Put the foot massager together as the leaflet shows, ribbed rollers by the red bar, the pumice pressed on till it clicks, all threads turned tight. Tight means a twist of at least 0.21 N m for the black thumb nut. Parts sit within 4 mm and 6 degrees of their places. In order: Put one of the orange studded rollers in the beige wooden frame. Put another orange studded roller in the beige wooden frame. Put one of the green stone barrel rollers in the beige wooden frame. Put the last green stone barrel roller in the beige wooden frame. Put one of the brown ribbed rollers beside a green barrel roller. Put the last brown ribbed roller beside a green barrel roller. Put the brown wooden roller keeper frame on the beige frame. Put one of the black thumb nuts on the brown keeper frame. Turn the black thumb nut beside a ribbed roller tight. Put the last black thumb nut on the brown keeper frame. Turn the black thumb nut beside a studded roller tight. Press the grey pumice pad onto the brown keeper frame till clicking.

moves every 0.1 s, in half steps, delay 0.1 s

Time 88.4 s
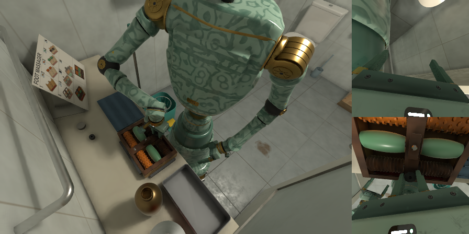C556 R484698354501600500423500563029e430630401 L547748350424565495476465410110e622651372

R498498501501612502500
R498498501498612501500
R498498501501610502500
R498498501501612502500
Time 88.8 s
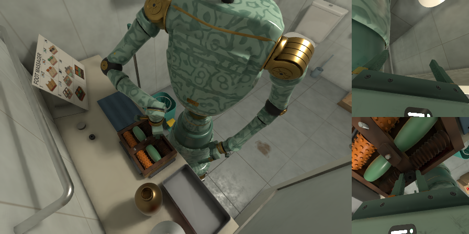C556 R484698354501600500483500599029e432634404 L547748350424565495476465410110e622652372

R498498501500612500500
R498498501500612500500
R498498501501612502500e514516515
R498498501500612500500
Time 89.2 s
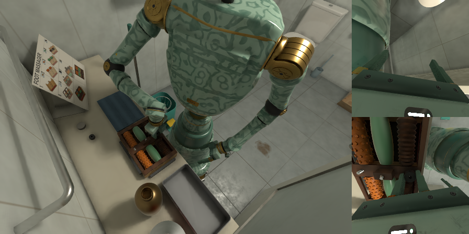C556 R484699354500600500561500580029e434636406 L547748350424565495476465410110e622652372

R499498503500610500500
R499498503500610500500
R499498503500612500500
R501498502501612502500
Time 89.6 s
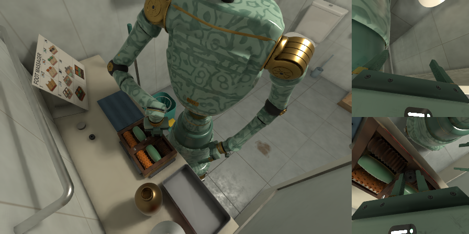C556 R483699354500600500600500500029e437640409 L547748350424565495476465410110e621651372

R501498502501612502500
R501498502500612500500
R501498502500610500500
R501496502500612500500
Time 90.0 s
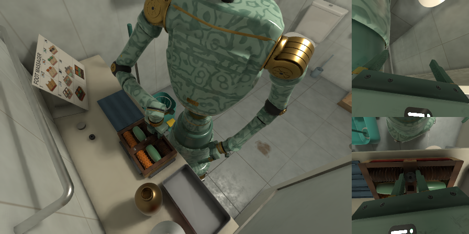C556 R483699354500600500568500427029e440643412 L547748350424565495476465410110e621651372

R503496501500606500500
R503496501500566500500
R503496501500524500500
hold
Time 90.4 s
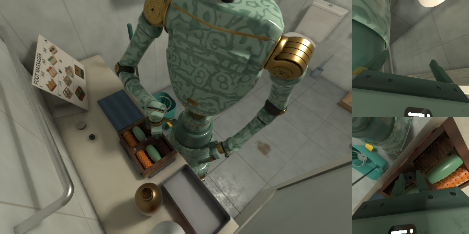C556 R483699354500600500508500400029e443645414 L547748350424565495476465410110e622651372

hold
R503496501500500500510
R503496501500500500507
R500498500
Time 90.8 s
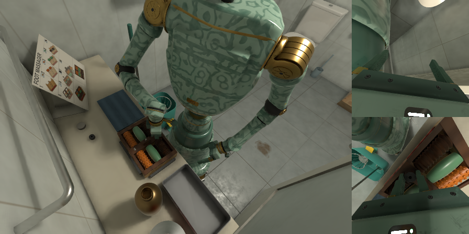C556 R483699354500600500504500400030e443645414 L547748350424565495476465410110e622651372

hold
R500500500500492500500
R500500500500454500500
R500500500500414500500
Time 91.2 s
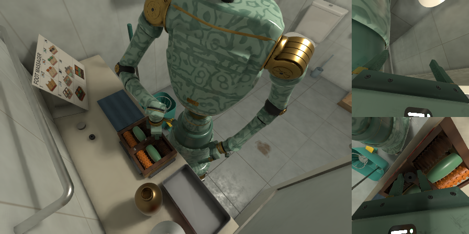C556 R484698354500600500506500400036e443645414 L547748350424565495476465410110e621651372

R498500501500396500500
R500500500500390500500
R501500502500390500500
R498500501500390500500
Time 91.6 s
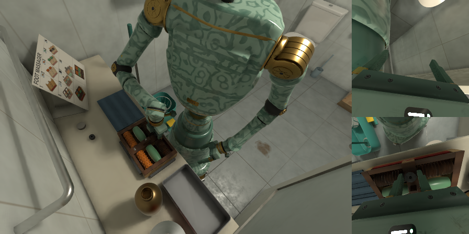C556 R484698354500600500569500428036e439642411 L547748350424565495476465410110e622651372

R498498501500390500500
R500498500503390501500
R500500500503392501500e492492488
R500500500500390500500
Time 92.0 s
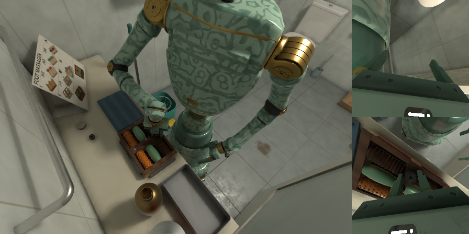C556 R483698354500600500600500500036e436639408 L547748350424565495476465410110e621651372

R501500502500390500500
R500498500500390500500
R500500500502390499500
R500500500502390499500
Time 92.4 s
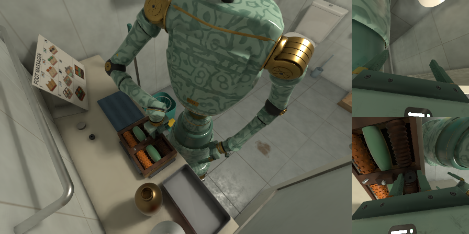C556 R484698354500600500577500564036e434637406 L547748350424565495476464410110e622652372

R498500501500392500500
R500500500500392500500
R500500500500390500500
R500500500500390500500
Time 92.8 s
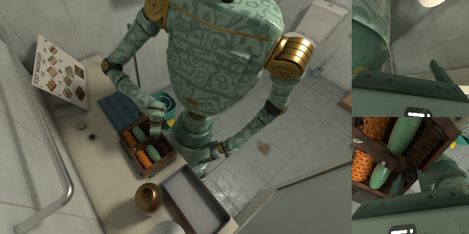C556 R483699354500600500496500600036e432634404 L547748350424565495476465410110e622652372

R498498501500390500500
R501498502502390499500
R500498500502390499500e496490493
R500500500500390500500
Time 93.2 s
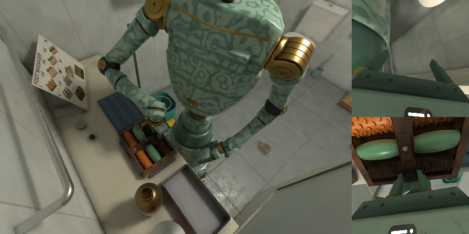C556 R483699354500600500425500566036e430630401 L547748350424565495476465410110e622652372

R500500500500390500500
R500500500500390500500
R500500500502390499500
R500500500502390499500
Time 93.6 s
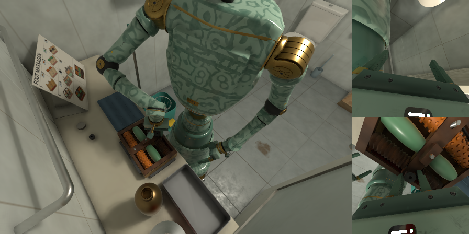C556 R484699354500600500400500492036e429628399 L547748350424565495476465410110e621651372

R500500500500390500500
R500500500500398500500
R500498500499436498500
R501498502502474499500
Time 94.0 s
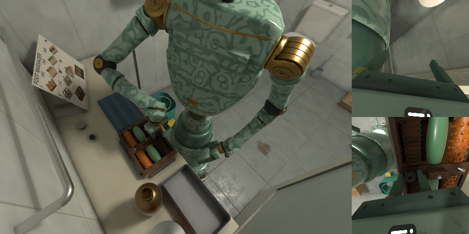C556 R484699354499600500429500429036e428625396 L547748350424565495476465410110e621651372

hold
R500500500500500500479
hold
hold
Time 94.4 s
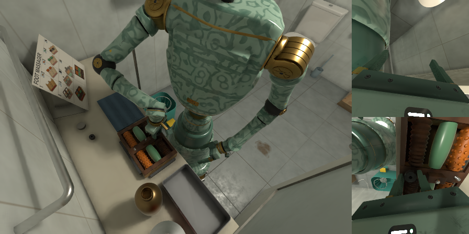C556 R484699354500600500445500416035e428624396 L547748350424565495476465410110e621651372

hold
R500500500500508500500
R500500500500546500500
R500500500500586500500e504516514
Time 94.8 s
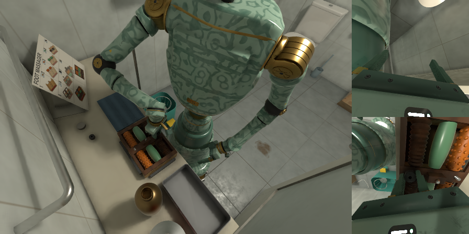C556 R484699354500600500443500418029e428624396 L547748350424565495476465410110e622651372

R500498500500606500500
R500498500498610501500
R500498500498608501500
R500498500498610501500
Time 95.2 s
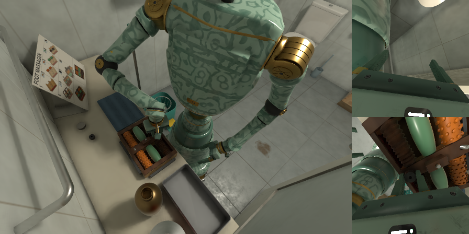C556 R484699354500600500407500465029e429627398 L547748350424565495476465410110e622651372

R500498500498610501500
R500498500498610501500
R500498500498610501500
R498498501500610500500
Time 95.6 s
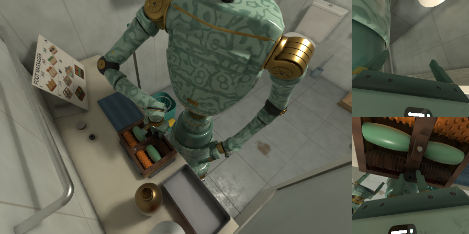C556 R484699354500600500414500552029e430630401 L547748350424565495476465410110e622651372

R498498501500610500500
R498498501501610502500
R498498501501608502500e510516512
R498498501500610500500
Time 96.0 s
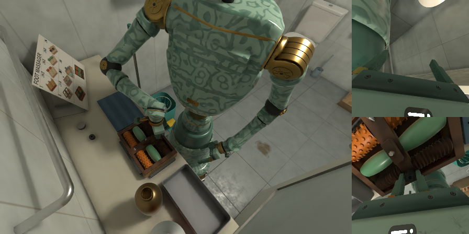C556 R484699354501600500468500595029e431633403 L547748350424565495476465410110e622651372

R498498501500610500500
R498498501501612502500
R498498501501608502500
R498498501500608500500
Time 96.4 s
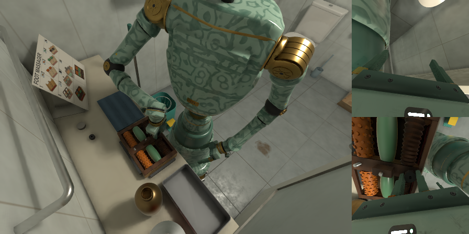C556 R484699354501600500548500588029e434636406 L547748350424565495476465410110e622651372

R498498501500610500500
R499498503501608502500
R499496503501610502500
R501496502500610500500
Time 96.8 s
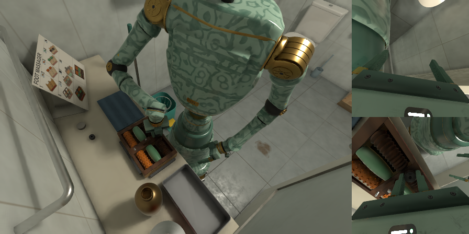C556 R484699354500600500598500518029e436639408 L547748350424565495476465410110e622651372

R501496502500610500500
R501496502500610500500e519518514
R501496502500610500500
R501496502498610501500
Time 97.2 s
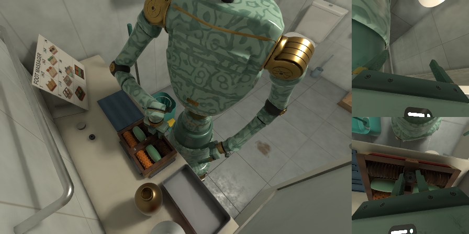C556 R483699354500600500580500441029e439642411 L547748350424565495476465410110e622651372

R501496502498608501500
R503496501500602500500
R503496501500564500500
hold
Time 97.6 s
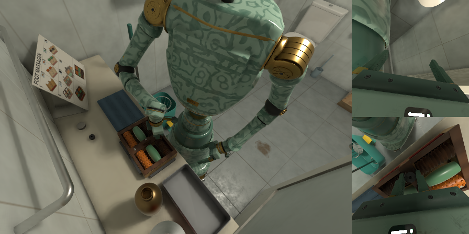C556 R483699354500600500515500401029e443645414 L547748350424565495476465410110e622651372

R503496501500504500500
hold
hold
R503496501500500500510
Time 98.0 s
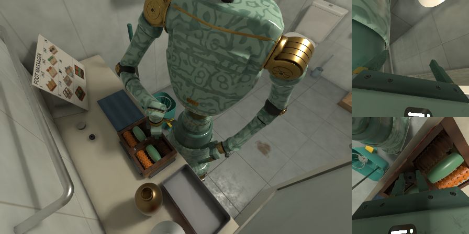C556 R483699354500600500504500400029e443646414 L547748350424565495476465410110e622651372

R503496501500500500507
hold
hold
R500500500500492500500
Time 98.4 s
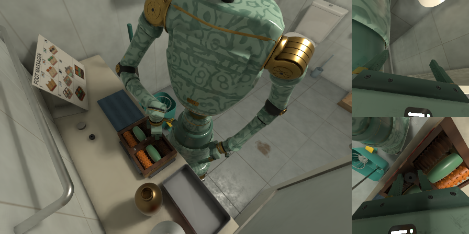C556 R484699354500600500504500400039e443646414 L547748350424565495476465410110e622651372

R500500500500454500500
R498500501500414500500
R498500501502396499500
R500500500502390499500
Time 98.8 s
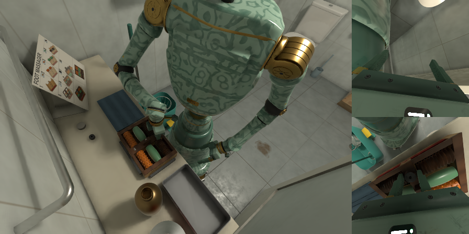C556 R483699354500600500545500410036e442644413 L547748350424565495476465410110e622651372

R500500500500390500500
R500498500500390500500
R500498500500392500500
R501500502502390499500
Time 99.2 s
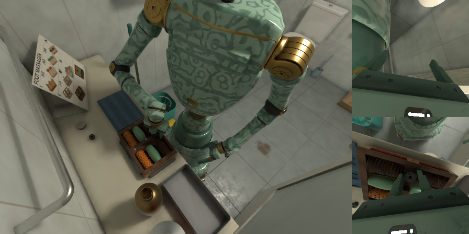C556 R484699354500600500595500470036e438641410 L547748350424565495476465410110e622651372

R500500500502390499500
R500500500500392500500
R500500500500390500500
R498500501500390500500
